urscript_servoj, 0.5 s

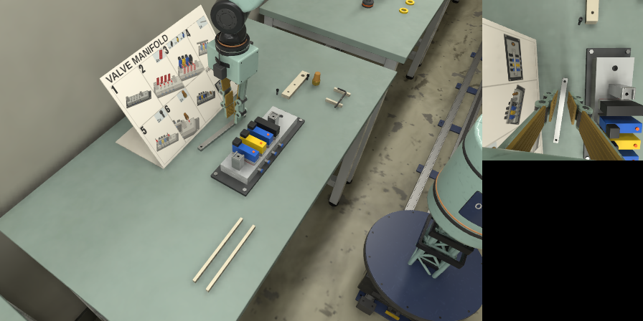R joints 72 44 98 0 37 -64, 285 -766 927, 0 0 -100, 14 99 0, 28. Torso joints 151. Camera 969 -280 1733, -52 -35 -78, -56 83 0
servoj([1.2506, 0.7749, 1.7156, 0.0031, 0.6519, -1.1123])
rq_move(214)
set_torso([0.151])

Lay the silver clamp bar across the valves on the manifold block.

servoj([1.2504, 0.7996, 1.7226, 0.0033, 0.6187, -1.1046])
